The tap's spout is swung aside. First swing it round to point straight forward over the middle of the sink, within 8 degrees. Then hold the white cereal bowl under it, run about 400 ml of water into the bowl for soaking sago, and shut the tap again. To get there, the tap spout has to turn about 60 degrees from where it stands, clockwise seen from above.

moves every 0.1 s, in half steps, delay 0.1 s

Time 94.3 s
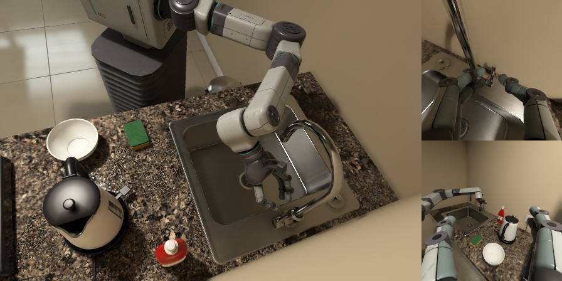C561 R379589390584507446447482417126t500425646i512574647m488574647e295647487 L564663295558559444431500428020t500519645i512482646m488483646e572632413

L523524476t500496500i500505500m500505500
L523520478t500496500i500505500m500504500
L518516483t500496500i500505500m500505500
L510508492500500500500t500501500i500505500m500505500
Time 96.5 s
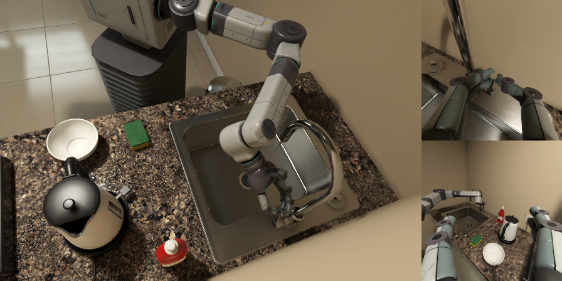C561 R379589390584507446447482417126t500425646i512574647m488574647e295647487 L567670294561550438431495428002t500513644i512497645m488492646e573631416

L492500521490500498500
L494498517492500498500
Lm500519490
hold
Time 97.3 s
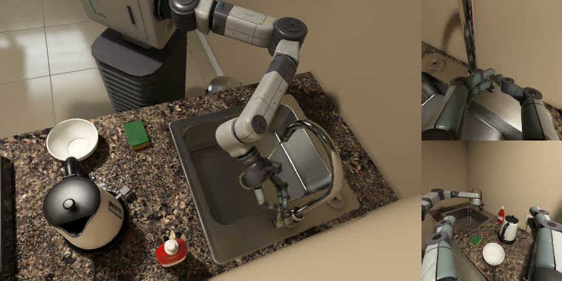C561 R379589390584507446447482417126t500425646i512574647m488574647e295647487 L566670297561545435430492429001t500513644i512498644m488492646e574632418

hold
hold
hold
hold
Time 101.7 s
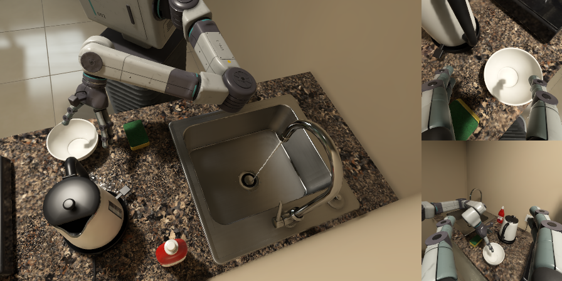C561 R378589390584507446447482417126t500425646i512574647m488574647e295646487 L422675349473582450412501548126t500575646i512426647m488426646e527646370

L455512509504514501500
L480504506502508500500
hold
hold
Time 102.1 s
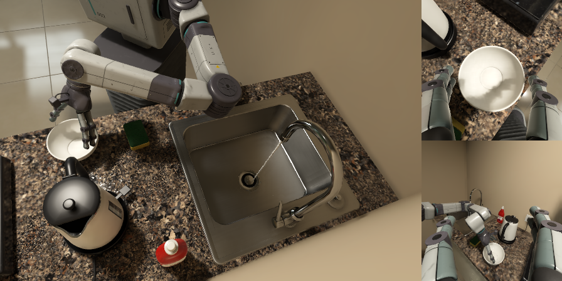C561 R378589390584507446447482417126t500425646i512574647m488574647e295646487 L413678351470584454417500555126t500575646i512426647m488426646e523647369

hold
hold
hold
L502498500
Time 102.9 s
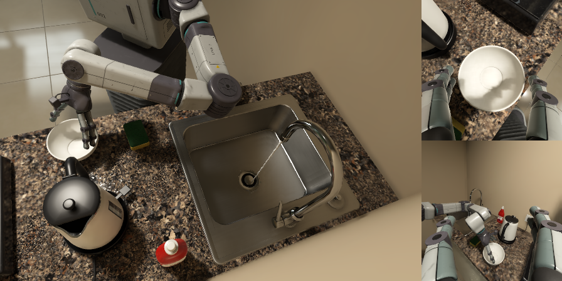C561 R378589390584507446447482417126t500425646i512574647m488574647e295647487 L413678351470584454417500555126t500575646i512426647m488426646e523647369

Lt500509495i500491495m500491496
Lt500518488i500481489m500481489
Lt500522483i500476485m500476485
Lt500518485i500480486m500480486
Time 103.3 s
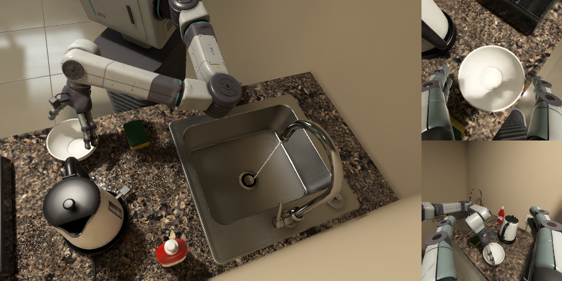C561 R378589390584507446447482417126t500425646i512574647m488574647e295647487 L413678351470584454417500555126t500588638i512413640m488413640e523647369

Li500489491
hold
L502498502
hold
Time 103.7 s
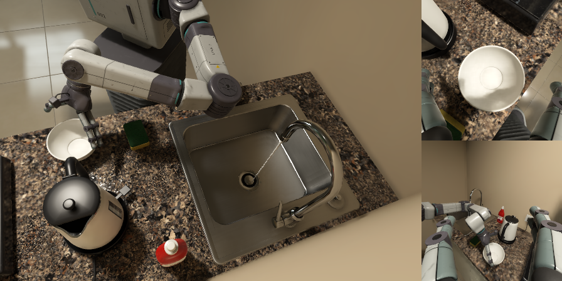C561 R378589390584507446447482417126t500425646i512574647m488574647e295647487 L413678351470584454417500555126t500602626i512399629m488398629e523647369

L500504500t500494505i500506504m500506504
L499514494t500489510i500512508m500512508e500500500
L496528489t500488510i500513508m500513508
L495542487t500488509i500511507m500511507
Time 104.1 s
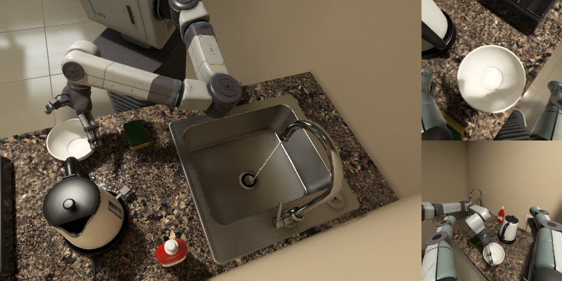C561 R378589390584507446447482417126t500425646i512574647m488574647e295646487 L413681350470584454417500555126t500595632i512407635m488406634e523647369

L496546491t500487509i500509506m500509506
L499540496t500488508i500512508m500512508
L500524500t500489506i500512507m500512507
Lt500502499i500513505m500502501
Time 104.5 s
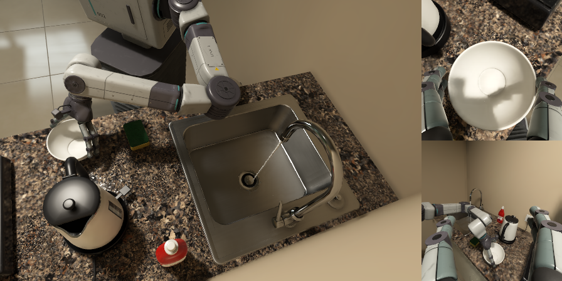C561 R378589390584507446447482417126t500425646i512574647m488574647e295646487 L412689348470584454417500555126t500583641i512419643m488416641e523650369

Lt500494503i500504502m500506503
L502506500502502500500t500482507i500510504m500514505
Lt500470510i500518506m500521507
Lt500469510i500522507m500522508
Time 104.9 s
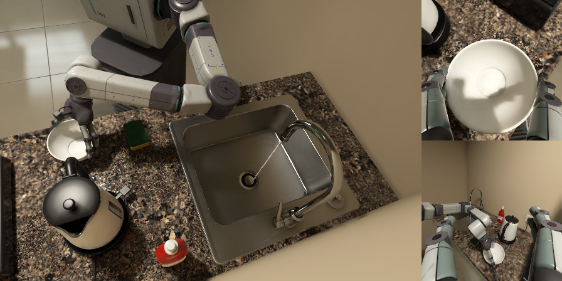C561 R378589390584507446447482417126t500425646i512574647m488574647e295647487 L412689348469584455417500555126t500582641i512420643m488418642e523650370

L502506500t500471509i500522507
hold
hold
L502492500m500522508
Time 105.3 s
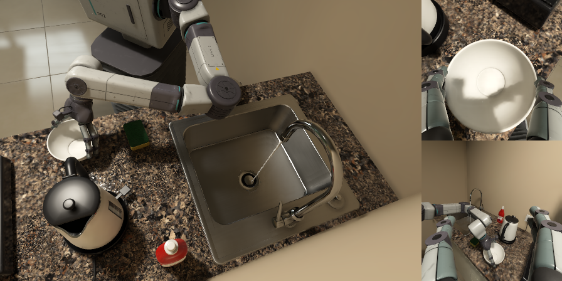C561 R378589391584507446447482417126t500425646i512574647m488574647e295647487 L412689348469584455417499556126t500581642i512420643m488419642e523650370

L504476501
L509448498500498500500
L521426498500496500500
L552426496498490500500
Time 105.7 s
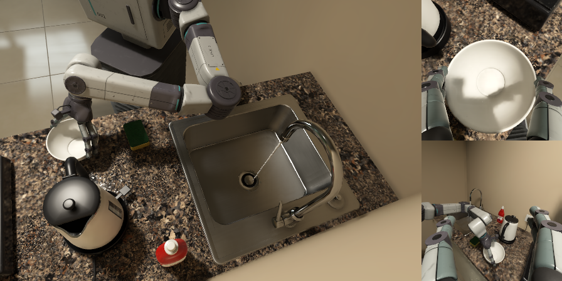C561 R378589390584507446447482417126t500425646i512574647m488574647e295646487 L413683347470584455416499555126t500581642i512420643m488419642e524648369

L583446492498484500500
L603470486500480500500
L610488481500478500500
L611498484500478500500
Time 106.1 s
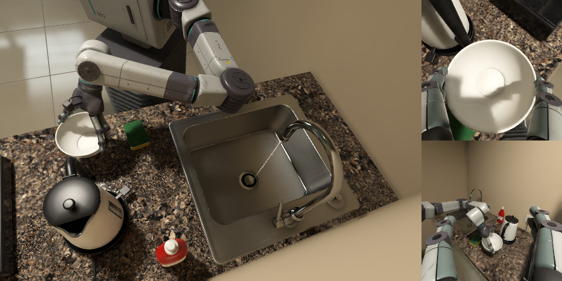C561 R378589391584507446447481417126t500425646i512574647m488574647e295646487 L429674345475584451411500545126t500581642i512420643m488419642e539644376

L611498488500478500500
L609496494502478500500
L609496496500480498500
L611498498500482498500
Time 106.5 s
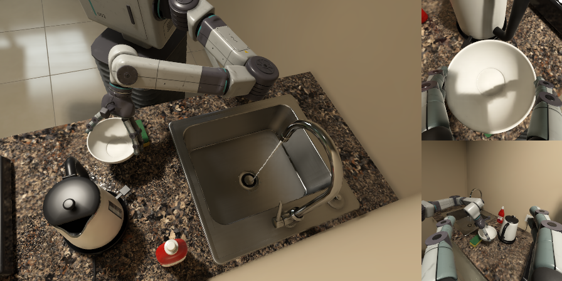C561 R379589390584507446447482417126t500425646i512574647m488574647e295647487 L452675342482584448405499531126t500581642i512420643m488419642e556640390

L612500500500482500500
L611498504500482500500
L613500507500482498500
L610500510500484498500
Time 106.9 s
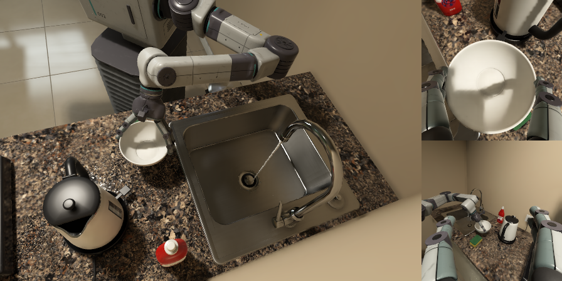C561 R379589390584507446447482417126t500425646i512574647m488574647e295647487 L475675342489584446402499519126t500581642i512420643m488419642e570633409

L610500512500484500500e543472609
L609504514500484500500
L607510516500484500500
L605520517500482498500
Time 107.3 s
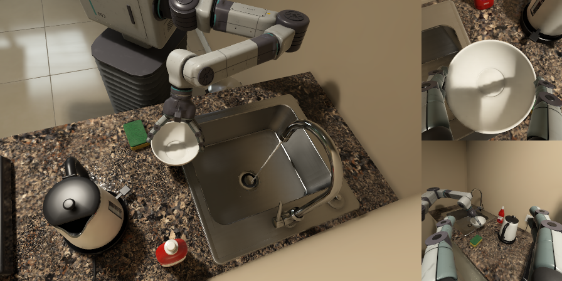C561 R379589390584507446447482417126t500425646i512574647m488574647e295647487 L498677344495584445400500508126t500581642i512420643m488419642e578627433

L600526520500482500500
L600538522500480500500e503482586
L595544523500480500500e499486575
L591546523500480498500e496488560
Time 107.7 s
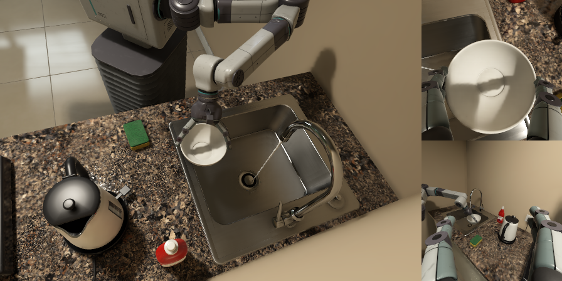C561 R379589390584507446447482417126t500425646i512574647m488574647e295647487 L518684347503584445400499494126t500581642i512420643m488419642e579623451

L592546521500480498500
L585542511500482500500
L585538503500484500500
L578532496500488500500e498500512
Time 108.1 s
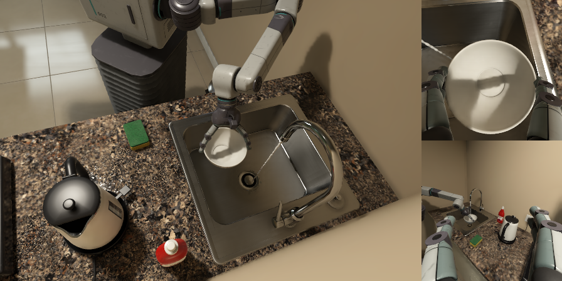C561 R379589390584507446447482417126t500425646i512574647m488574647e295647487 L537694350510584446402499481126t500581642i512420643m488419642e577620460

L571526490500490500500e500504502
L567520483500492500500e501506494
L561514482500492498500e502504488
L548508485
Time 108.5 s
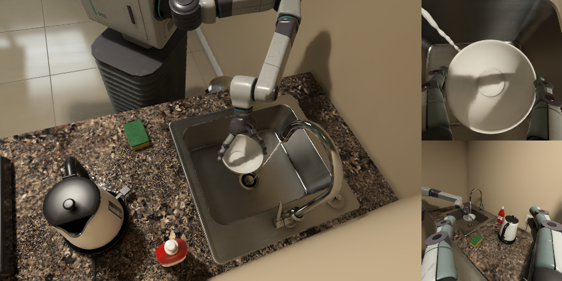C561 R379589390584507446447482417126t500425646i512574647m488574647e295647487 L552701347513584447403500475126t500581642i512420643m488419642e578621460

L535506491500496500500
L517500497
L504496501
hold
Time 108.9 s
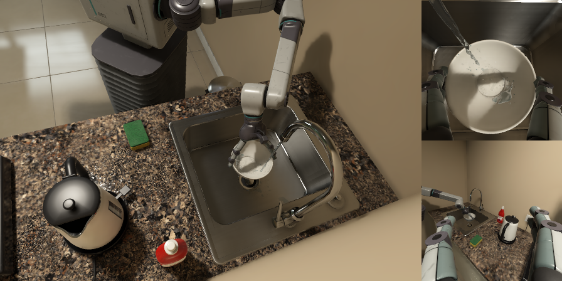C561 R379589390584507446447482417126t500425646i512574647m488574647e295647487 L558702345515584448404500472126t500581642i512420643m488419642e578621459

hold
hold
hold
L497492504
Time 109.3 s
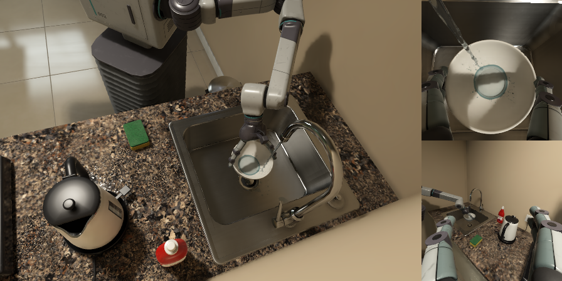C561 R379589390584507446447482417126t500425646i512574647m488574647e295647487 L558702345515584448404500472126t500581642i512420643m488419642e578621459

hold
hold
hold
hold
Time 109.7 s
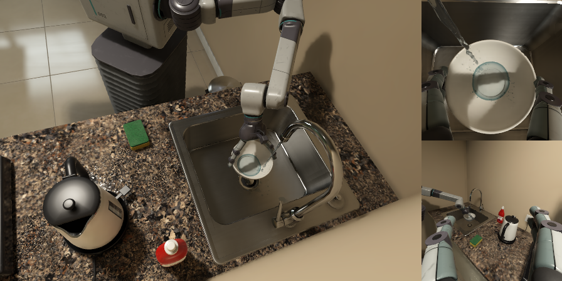C561 R379589390584507446447482417126t500425646i512574647m488574647e295647487 L558702345515584448404500472126t500581642i512420643m488419642e578621459

hold
hold
hold
hold
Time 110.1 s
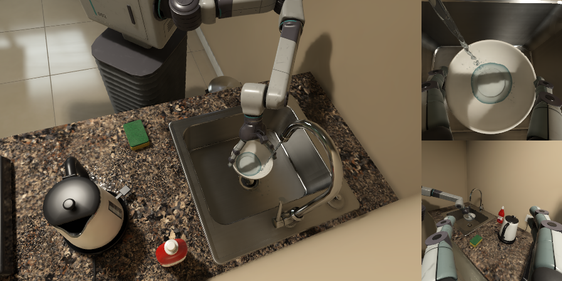C561 R379589390584507446447482417126t500425646i512574647m488574647e295647487 L558702345515584448404500472126t500581642i512420643m488419642e578621459

hold
hold
hold
hold
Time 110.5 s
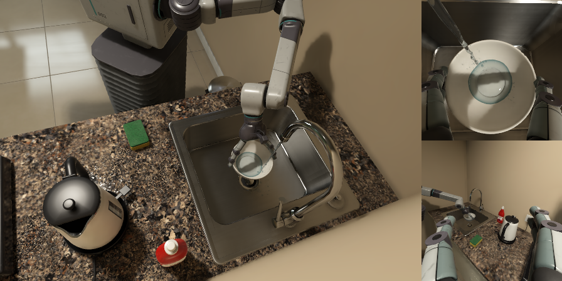C561 R379589390584507446447482417126t500425646i512574647m488574647e295647487 L558702345515584448404500472126t500581642i512420643m488419642e578621459

hold
hold
hold
hold
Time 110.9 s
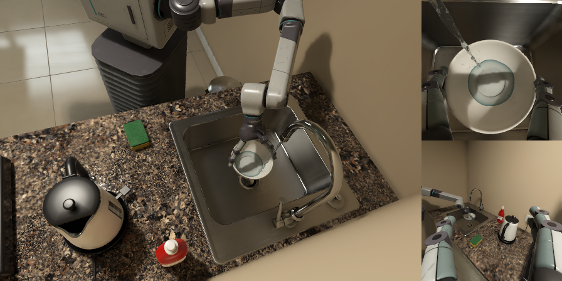C561 R379589390584507446447482417126t500425646i512574647m488574647e295647487 L558702345515584448404500472126t500581642i512420643m488419642e578621459

hold
hold
hold
hold
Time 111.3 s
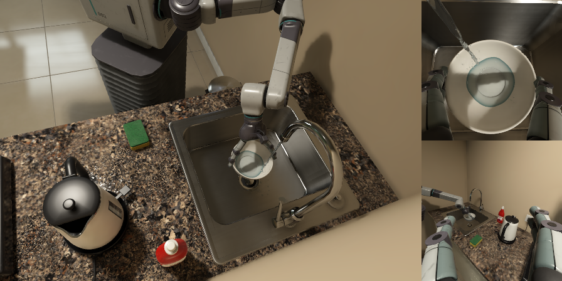C561 R379589390584507446447482417126t500425646i512574647m488574647e295647487 L558702345515584448404500472126t500581642i512420643m488419642e578621459

hold
hold
hold
hold
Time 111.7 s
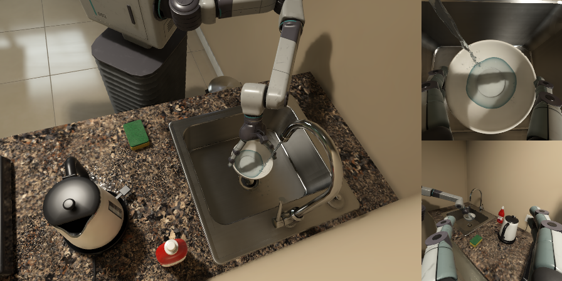C561 R379589390584507446447482417126t500425646i512574647m488574647e295647487 L558702345515584448404500472126t500581642i512420643m488419642e578621459

hold
hold
hold
hold
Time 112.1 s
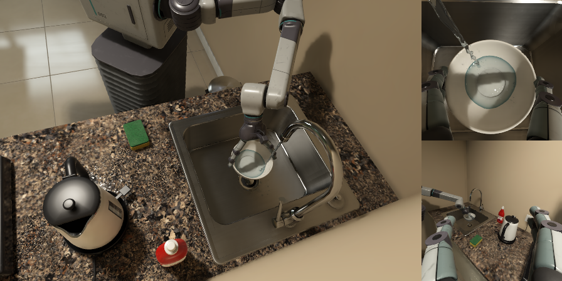C561 R379589390584507446447482417126t500425646i512574647m488574647e295647487 L558702345515584448404500472126t500581642i512420643m488419642e578621459

hold
hold
hold
hold
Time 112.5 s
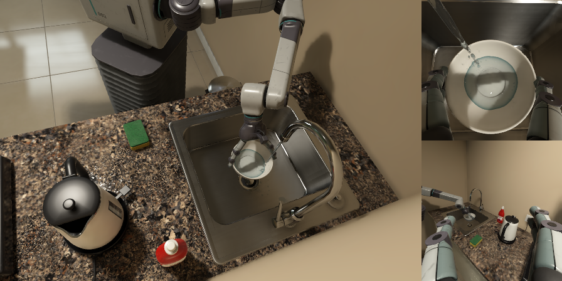C561 R379589390584507446447482417126t500425646i512574647m488574647e295647487 L558702345515584448404500472126t500581642i512420643m488419642e578621459

hold
hold
hold
hold
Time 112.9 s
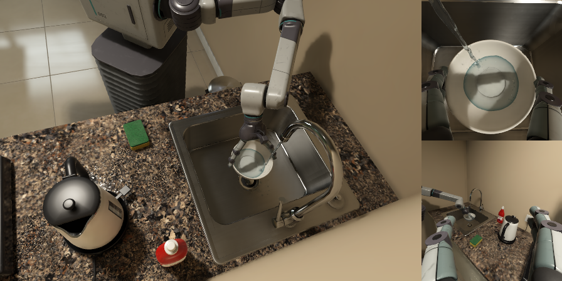C561 R379589390584507446447482417126t500425646i512574647m488574647e295647487 L558702345515584448404500472126t500581642i512420643m488419642e578621459

hold
hold
hold
hold
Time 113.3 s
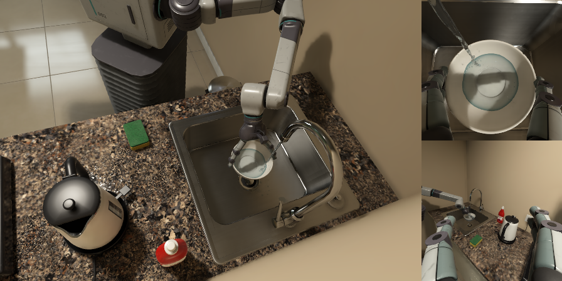C561 R379589390584507446447482417126t500425646i512574647m488574647e295647487 L558702345515584448404500472126t500581642i512420643m488419642e578621459

hold
hold
hold
hold
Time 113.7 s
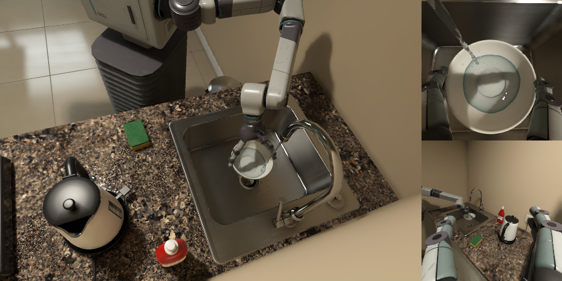C561 R379589390584507446447482417126t500425646i512574647m488574647e295647487 L558702345515584448404500472126t500581642i512420643m488419642e578621459

hold
hold
hold
hold
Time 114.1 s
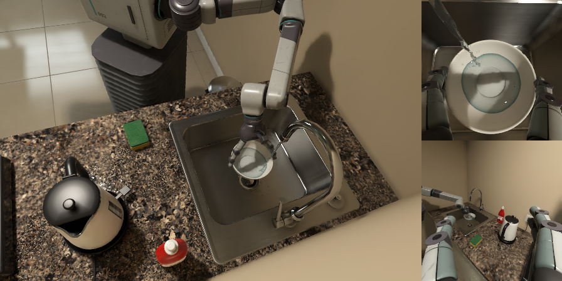C561 R379589390584507446447482417126t500425646i512574647m488574647e295647487 L558702345515584448404500472126t500581642i512420643m488419642e578621459

hold
hold
hold
hold
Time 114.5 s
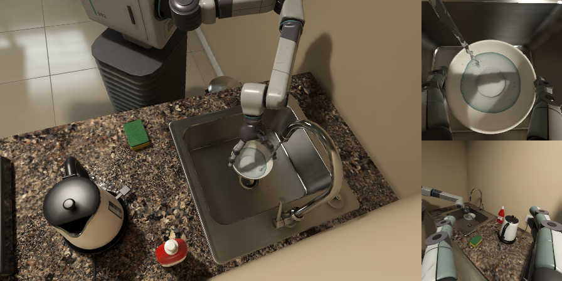C561 R379589390584507446447482417126t500425646i512574647m488574647e295647487 L558702345515584448404500472126t500581642i512420643m488419642e578621459

hold
hold
hold
hold
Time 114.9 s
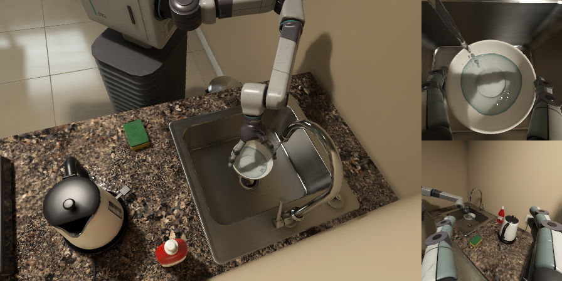C561 R379589390584507446447482417126t500425646i512574647m488574647e295647487 L558702345515584448404500472126t500581642i512420643m488419642e578621459

hold
hold
hold
hold
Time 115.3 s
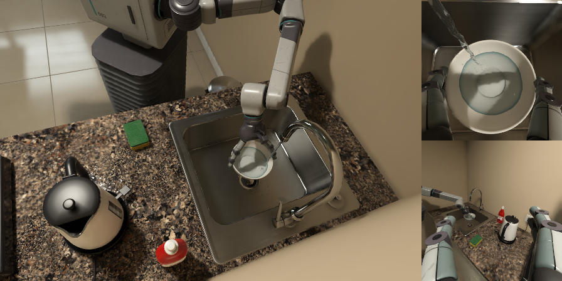C561 R379589390584507446447482417126t500425646i512574647m488574647e295647487 L558702345515584448404500472126t500581642i512420643m488419642e578621459

hold
hold
hold
hold
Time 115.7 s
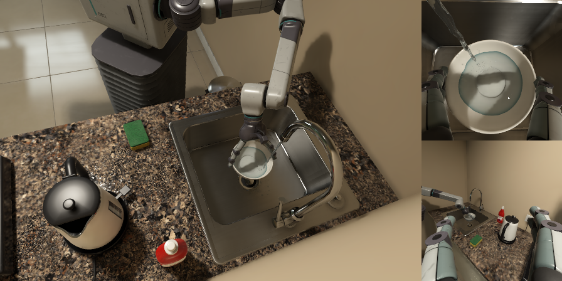C561 R379589390584507446447482417126t500425646i512574647m488574647e295647487 L558702345515584448404500472126t500581642i512420643m488419642e578621459

hold
hold
hold
hold
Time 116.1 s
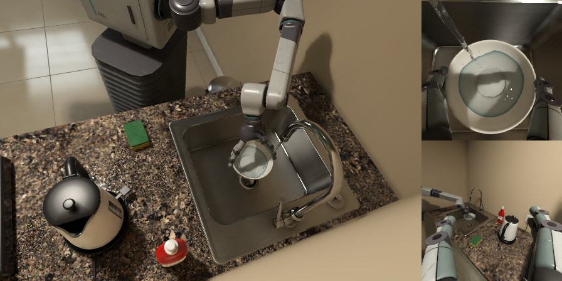C561 R379589390584507446447482417126t500425646i512574647m488574647e295647487 L558702345515584448404500472126t500581642i512420643m488419642e578621459

hold
hold
hold
hold
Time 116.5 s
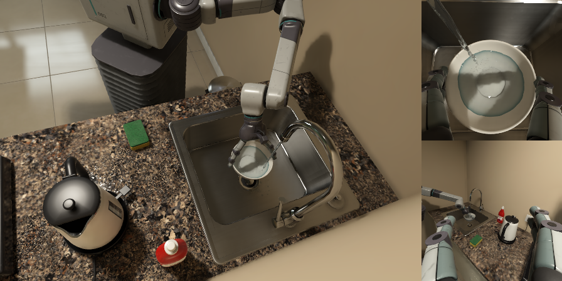C561 R379589390584507446447482417126t500425646i512574647m488574647e295647487 L558702345515584448404500472126t500581642i512420643m488419642e578621459

hold
hold
hold
hold
